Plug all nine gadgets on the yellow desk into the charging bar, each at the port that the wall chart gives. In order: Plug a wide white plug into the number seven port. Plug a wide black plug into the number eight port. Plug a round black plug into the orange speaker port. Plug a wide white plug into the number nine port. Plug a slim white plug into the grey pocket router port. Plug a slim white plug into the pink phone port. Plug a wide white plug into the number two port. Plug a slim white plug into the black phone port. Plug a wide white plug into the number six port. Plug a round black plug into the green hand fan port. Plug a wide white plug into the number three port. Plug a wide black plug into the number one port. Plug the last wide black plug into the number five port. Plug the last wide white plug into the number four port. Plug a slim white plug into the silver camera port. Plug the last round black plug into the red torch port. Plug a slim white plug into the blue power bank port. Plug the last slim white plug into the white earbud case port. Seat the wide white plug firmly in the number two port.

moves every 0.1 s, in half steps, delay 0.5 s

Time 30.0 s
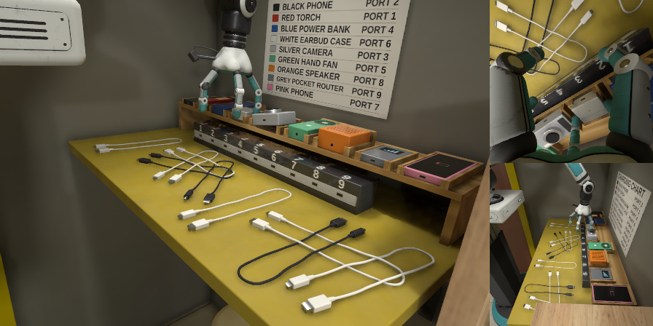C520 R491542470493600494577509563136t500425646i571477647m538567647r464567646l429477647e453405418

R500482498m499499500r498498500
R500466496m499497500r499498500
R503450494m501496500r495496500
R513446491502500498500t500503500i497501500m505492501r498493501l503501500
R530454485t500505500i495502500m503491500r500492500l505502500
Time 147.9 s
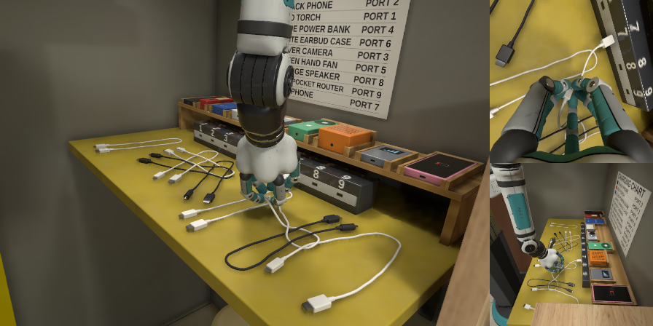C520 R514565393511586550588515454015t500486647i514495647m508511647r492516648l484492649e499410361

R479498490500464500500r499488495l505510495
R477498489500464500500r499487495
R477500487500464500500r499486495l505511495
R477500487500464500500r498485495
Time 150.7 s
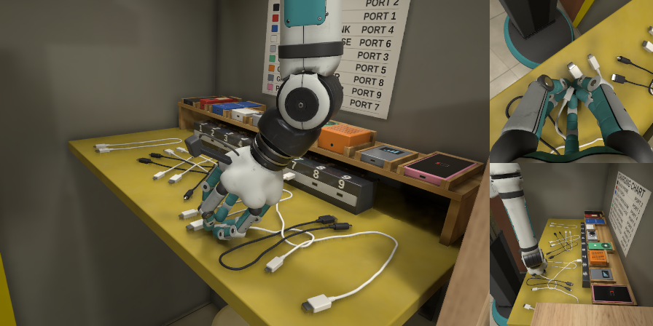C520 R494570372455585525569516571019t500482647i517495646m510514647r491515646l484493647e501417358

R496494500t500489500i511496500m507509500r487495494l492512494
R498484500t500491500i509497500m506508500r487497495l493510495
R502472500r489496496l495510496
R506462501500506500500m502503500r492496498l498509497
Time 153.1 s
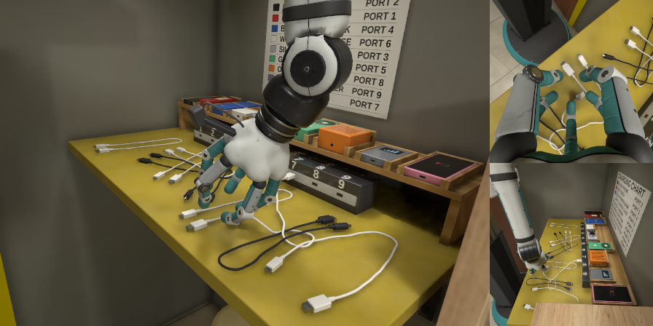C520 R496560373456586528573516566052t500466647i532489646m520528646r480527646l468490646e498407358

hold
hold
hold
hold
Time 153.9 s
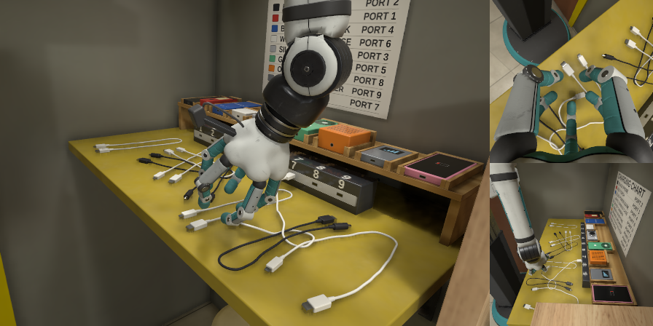C520 R496560373456586528573516566052t500466647i532489646m520528646r480527647l468489646e498407358

R520486504502530500500t500503499i496501499m497497499r503497499l503501499
R523484507502534502500t500512495i485505494m490487493r510487493l515505494
R524484505502536502500t500501501i500500501m500500501r500499501l500500501
R524486505504538500500t500501502i500500502m500500502r500500502l500500502
R523486507504538500500t500498503i503499504m502503504r497503504l497499504
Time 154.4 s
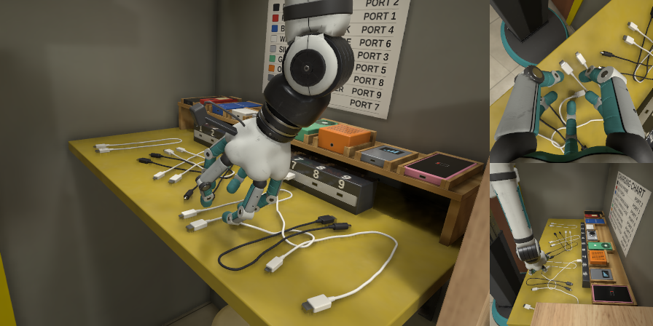C520 R497559373458585531578516560044t500470646i528491645m518524645r483524645l471491645e498407356

R524488505502536500500t500502501l501500502
R524492505502536500500t500506497i493502497m496494497r504494497l507502497
R523496507504536500500t500511495i485505493m491487493r510487493l515505493
R523498507504536500500t500499501i500500501m500500501r500501501l500500501
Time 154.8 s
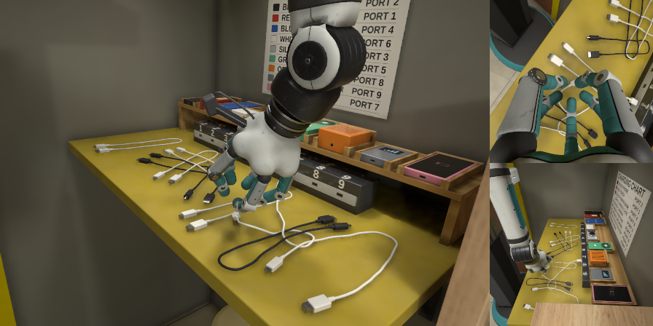C520 R503556375467585542591517538031t500475645i522493644m513519644r487518644l477493644e497405352

R523498507504536500500l496499503
R521498506502536500500t500494503
R521498506502538498500
R523498507504538498500
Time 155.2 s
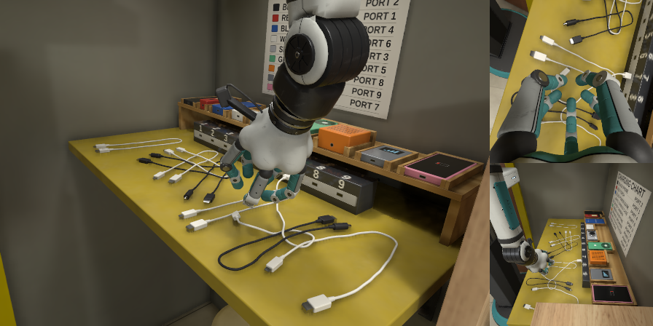C520 R509554376480583551598517511028t500478645i521493645m513518645r487517645l478493645e496404349

R523498507504536498500
R521498506502536498500i501500500
R523498507502536498500
R523498507502536498500
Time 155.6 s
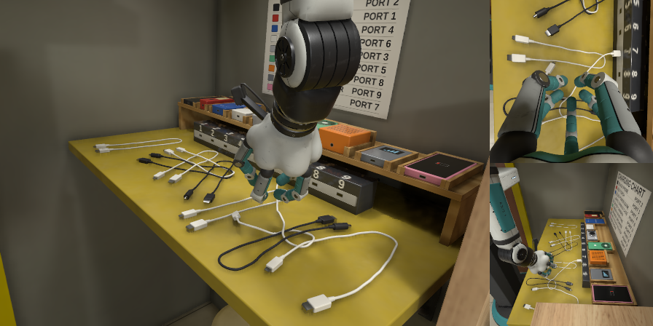C520 R515554378494582557597518484031t500476647i522493647m514519646r486519647l478493647e496404348

R521498508504536498500
R523498509504536498500
R521500508502538498500
R523500509502538498500
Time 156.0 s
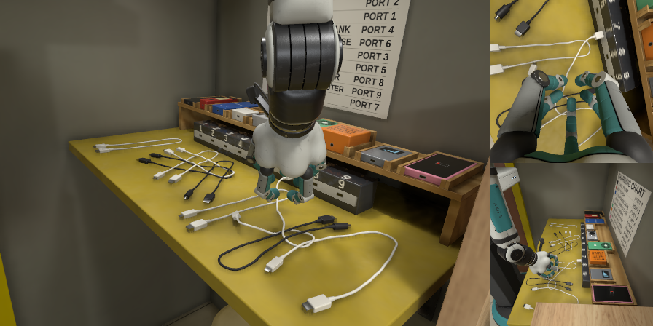C520 R522554379511581558589518458032t500476647i523493647m514519647r486520647l477493647e496403348

R523504507502536496500
R523510509502536496500
R523518509502536498500
R523524509502536498500
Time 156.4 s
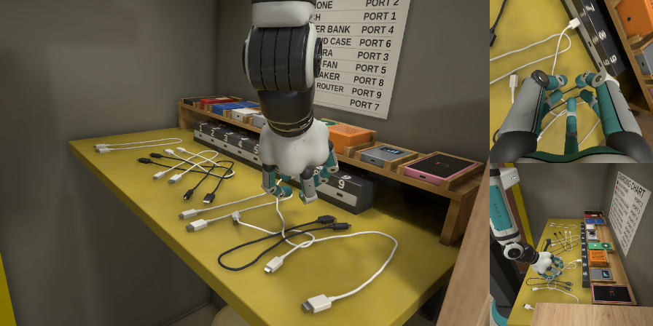C520 R528554381527579554574519435032t500476647i523493647m514519647r486520647l477493647e496404351

R523524509500536496500
R521522508500534496500
R515516506500528496500
R508510503500518498500
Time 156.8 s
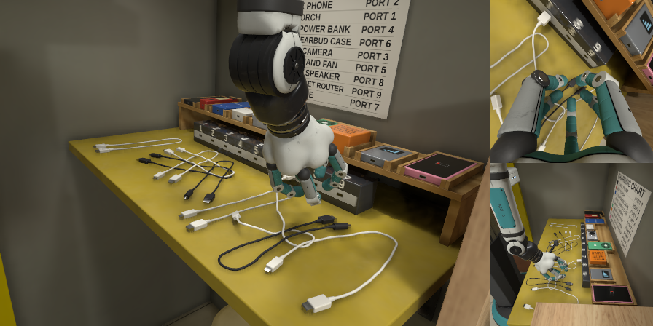C520 R534556383542578546553519418032t500476647i523493647m514519647r486520647l477493647e498407356

R504504500
R500500500500502500500
R498498500500502500500
hold
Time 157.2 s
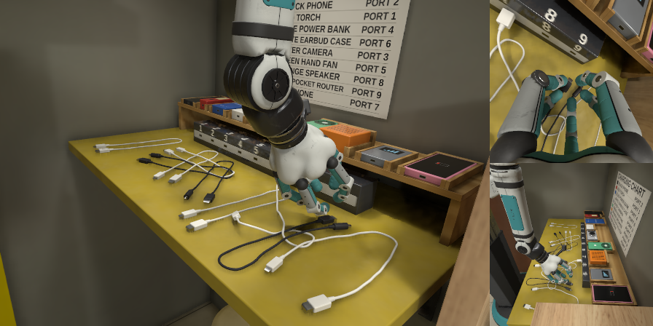C520 R539562384554577534531520407032t500476647i523493647m514519647r486520647l477493647e500412364

hold
R496506500500498500500
R494516497
R494522497500498500500
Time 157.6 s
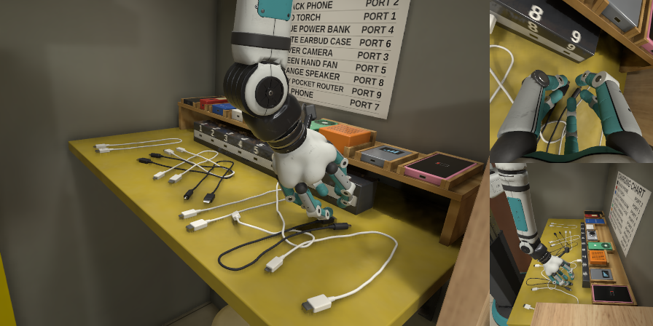C520 R541563384556577531525520405032t500476647i523493647m514519647r486520647l477493647e500413365

R496524500
R498518500500498500500
R496512500t500502500i498500500m499498500r501498500l502500500
R491514495t500505500i494502500m497496500r503495500l505502500
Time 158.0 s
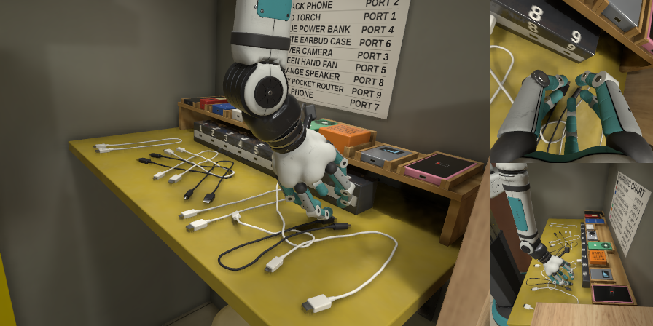C520 R540564385556577531525520405032t500476647i523493647m514519647r486520647l477493647e501415365

R485516492t500509500i491503500m495493500r505493500l508503500
R487514494t500506500i494502500m497496500r501495501l503503501
R492510497t500505500i494502500m496495500r499495501l501503502
R494508497t500501500i497501499m498498499r496498501l498502501
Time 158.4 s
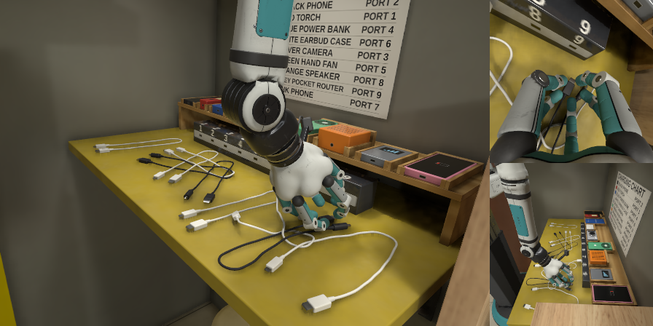C520 R540569384556577532527520406032t500476647i523493647m514519647r486520647l477493647e502419364

R496508500t500505498i493502496m495495497r499494498l502504499
R496508500t500508496i490503494m493492494r501492496l505505496
R494508499t500506497i493502496m495495496r499494498l502504498
Rm496495497r498495499l501504499
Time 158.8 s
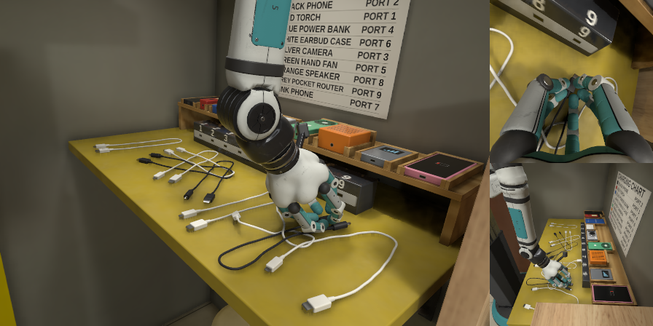C520 R538571383556577532527519406016t500484647i516495647m511513647r496514645l488493645e502421363

hold
hold
R496504500502500500500
hold
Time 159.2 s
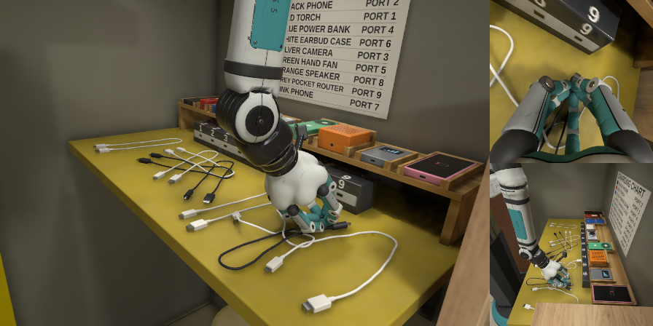C520 R538572383556577532527519406008t500487646i510497644m508510645r498510644l492494643e502422363

hold
R496502502
R496496502
R496490500
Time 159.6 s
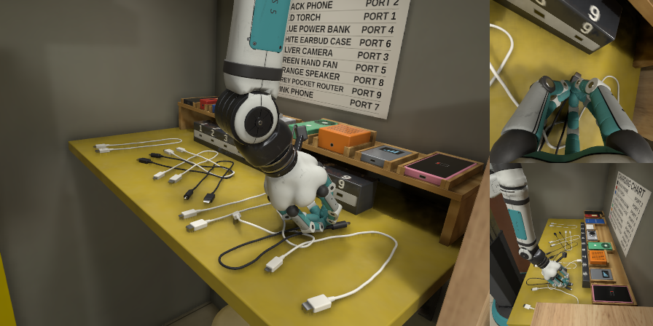C520 R538572383556577532527519406008t500487646i509496644m508510645r498510644l492495643e502422363

R498484500i496502498r499495498l503502498
R498476500i498501499m498497498r499497499l502502499
R498470500t500502499i500501500m499499499r498498500l500501500
R494468497
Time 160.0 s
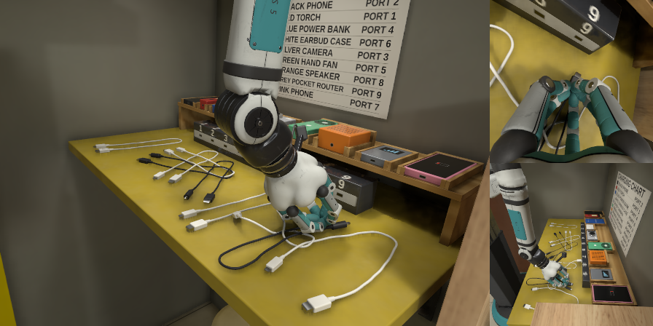C520 R538572383556576532527520406008t500487646i509496644m507510645r498510644l491496644e502422363

R493470495i499501500
R494482497m498498499
R498492500i498501499m497497498r501497498l503502499
Rt500503499i497501498r501496498l504502498
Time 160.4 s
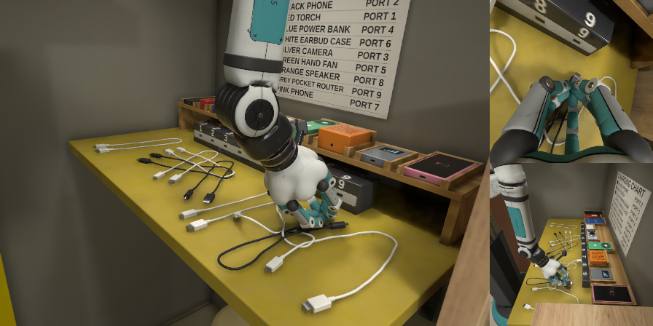C520 R537568383556577532527520406008t500487646i509496644m508509645r496510645l490496644e501417363

Rt500504498i496502497m496496497r502495497
Ri495502498m496495497l505502497
Ri497501498m497496497l504502497
Rt500501499i499500500m499498499r500498499l501502499
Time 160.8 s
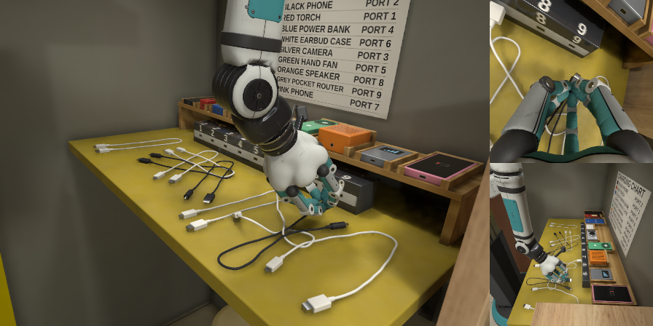C520 R537563383556576532527520406009t500487646i510497645m508510646r494510645l489496645e500413362

Rm498498498r501497499l502502499
Rt500502499i498501499m497497498r501497498
Rt500501499i499501499m498498499r500498499l501502499
hold
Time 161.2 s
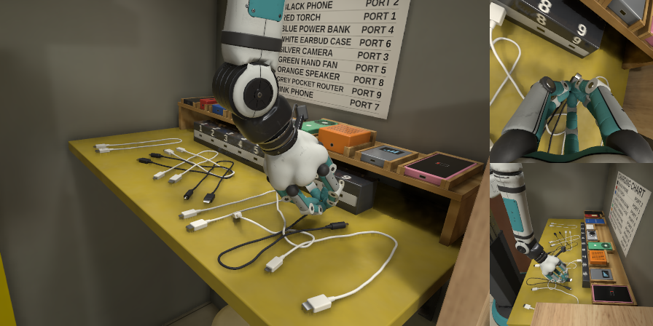C520 R537563383556576532527520406008t500488645i509497644m507510645r494510645l490495645e500413362

Rt500501500
Rr501497499l502502499
Rt500503499i498501499m498497498r502497498l503502498
Ri497501499m497496498r502496498l504502498
